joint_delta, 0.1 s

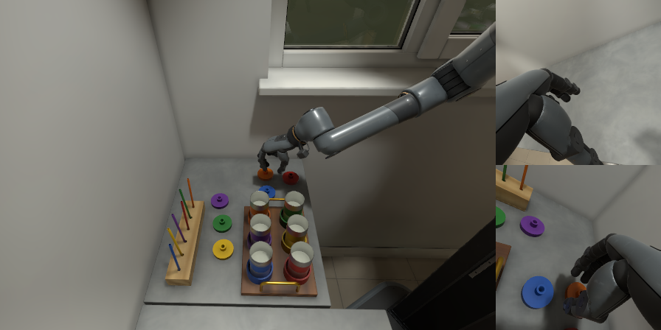R joints -34 27 8 99 -2 -45 60, 296 -569 105, 0 -1 -100, 58 -82 1, 32, tips 16 22 124, 26 71 125, 6 71 125, -13 40 66. L joints -6 11 -40 130 -18 -89 36, 429 85 302, 0 0 -100, -100 0 0, 96, tips 17 13 122, 29 -106 123, 6 -107 125, -18 -107 121. Torso joints 886. Base. Camera 661 -81 686, -35 -64 -69, -87 49 -1

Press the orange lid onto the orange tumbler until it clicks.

R529515509396522574485499t500500500i500500500r500500500 L500500500500500499500500 B500500500
